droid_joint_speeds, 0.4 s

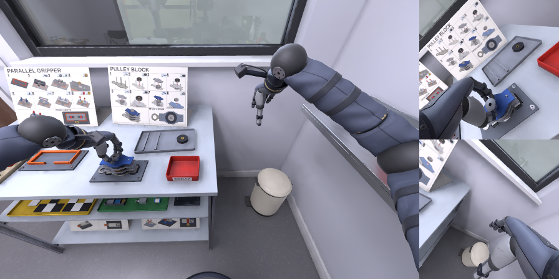R joints 88 29 -64 92 -124 95 -126, 619 -112 203, 0 0 -100, 100 0 0, 96, tips 15 -12 123, 21 106 124, 4 106 125, -13 107 122, -28 104 102. L joints 79 91 -76 125 69 -62 41, 456 388 89, 0 0 -100, -100 -3 0, 22, tips 15 -28 124, 24 -65 126, 6 -65 125, -10 -42 57, -22 -41 52. Torso joints 631. Base. Camera 133 9 490, 74 8 -66, 11 -99 0

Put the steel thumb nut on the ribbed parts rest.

[-0.01, 0.01, 0.00, 0.01, 0.00, 0.00, 0.00, 0.00, 0.000, 0.000, 0.000, 0.000, 0.000, 0.000, 0.000, 0.000, 0.000, 0.000, 0.000, 0.000, 0.000, 0.000, 0.000, 0.24, -0.57, -0.22, 0.07, -0.52, -1.42, 2.13, 0.92, 0.000, 0.000, 0.000, 0.000, 0.000, 0.000, 0.000, 0.000, 0.000, 0.001, -0.004, -0.002, -0.002, -0.004, -0.004, 0.004, 0.000, 0.000, 0.000]
